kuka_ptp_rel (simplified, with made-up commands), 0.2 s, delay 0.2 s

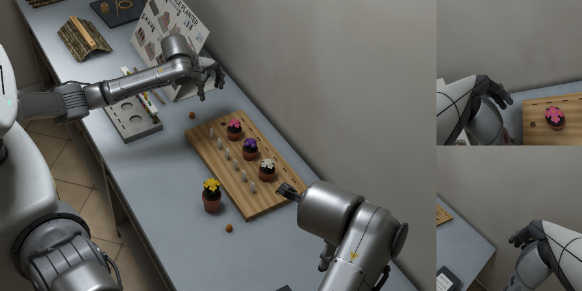R joints -1 101 23 105 -86 73 -160, 496 -459 515, 0 0 -100, 100 0 0, 104, tips 9 -10 133, 25 112 135, 7 113 135, -11 113 131. L joints 38 31 -23 83 24 -73 46, 777 305 190, 3 -16 -99, -96 -27 1, 63, tips 12 -11 134, 26 -90 135, 7 -91 135, -11 -43 71. Torso joints 893. Base. Camera -15 -723 1327, 43 53 -73, 79 -61 2

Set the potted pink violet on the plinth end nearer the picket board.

R: PTP_REL {A1 0.04, A2 0.13, A3 -0.06, A4 0.09, A5 0.04, A6 -0.05, A7 0.13}
L: PTP_REL {A1 1.07, A2 -3.97, A3 -1.65, A4 -5.86, A5 -3.90, A6 3.08, A7 3.71}
